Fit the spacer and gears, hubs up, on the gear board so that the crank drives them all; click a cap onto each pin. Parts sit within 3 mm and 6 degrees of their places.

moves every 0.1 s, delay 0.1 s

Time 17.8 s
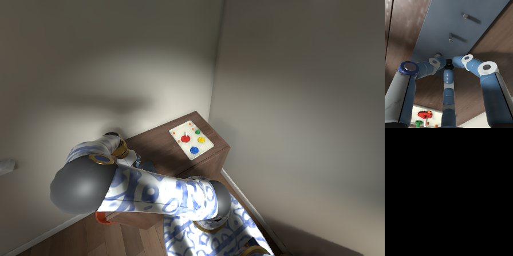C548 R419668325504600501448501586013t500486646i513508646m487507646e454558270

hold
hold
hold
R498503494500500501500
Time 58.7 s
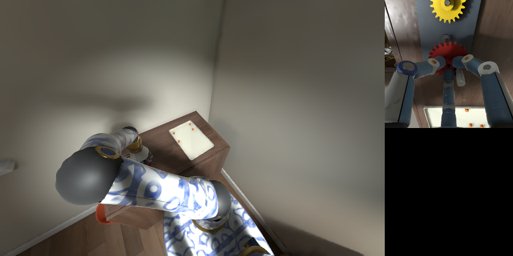C548 R432668331499600498492501600011t500485645i512507645m490506645e456555272

R495505495
R500505499
R502506501
R501506501
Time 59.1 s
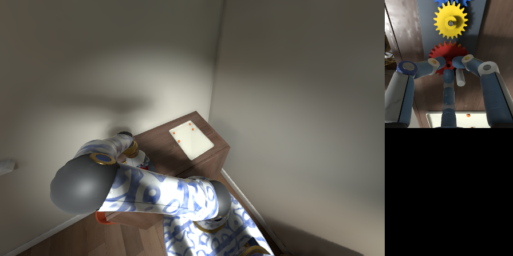C548 R429670328499600499493501600011t500485645i512507645m490506645e455556270

R500505500
hold
hold
hold
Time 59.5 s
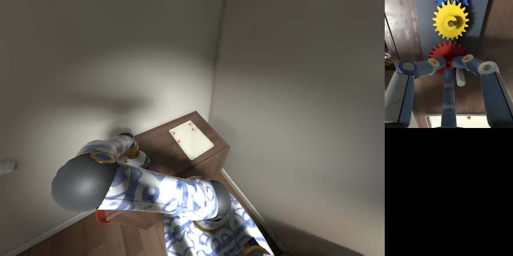C548 R429672328499600499493501600011t500485645i512507645m490506645e455557271

R501503501
R500508501
R500510500
R500510500i477485483m521487485
R501507500
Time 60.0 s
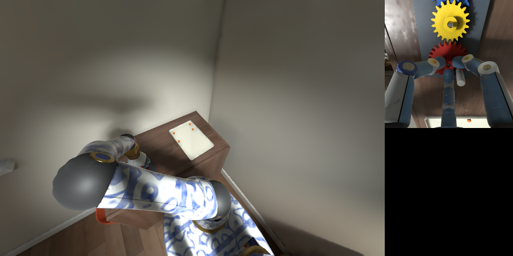C548 R429674328499600499493501600011t500485645i513507645m490506645e453559272

R500505500
hold
R500501500
hold
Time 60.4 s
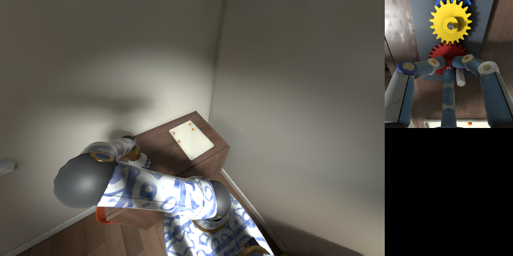C548 R429677328498600499493501600013t500485645i513508645m489506645e452560273

hold
Rt500510495i488492493m511493493
Rt500501500i499500500m501500500
Rt500499500i501500500m499500500
Rt500499500i501501500m499501500
Rt500498500i501501500m498501500
hold
Rt500499500
Ri501500500
Rt500499500
Ri501501500
hold
Rt500499500
hold
R500495500i501500500
R501486500e505495494
